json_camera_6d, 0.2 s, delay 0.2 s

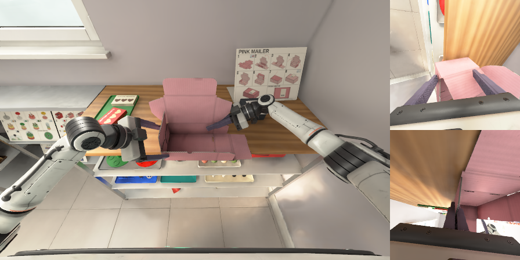R 68 -14 624, -86 35 38, 0 73 -68, 3. L -133 47 522, 43 15 89, -27 -92 29, 111. Base. Head 0 48. Camera 1356, 0 -67 -74
{"right": {"position": [0.068, -0.014, 0.624], "rotation": [0.516, 0.583, 0.628, 0.004, 0.731, -0.682], "gripper": 0.003}, "left": {"position": [-0.133, 0.047, 0.522], "rotation": [-0.859, 0.367, 0.356, -0.273, -0.918, 0.286], "gripper": 0.111}, "base": [0.000, 0.000, 0.000], "head": [-0.001, 0.839]}

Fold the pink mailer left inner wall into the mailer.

{"right": {"position": [0.067, -0.013, 0.624], "rotation": [0.516, 0.580, 0.630, 0.009, 0.733, -0.681], "gripper": 0.000}, "left": {"position": [-0.103, 0.042, 0.519], "rotation": [-0.899, 0.323, 0.295, -0.234, -0.925, 0.301], "gripper": 0.110}, "base": [0.000, 0.000, 0.000], "head": [-0.002, 0.837]}
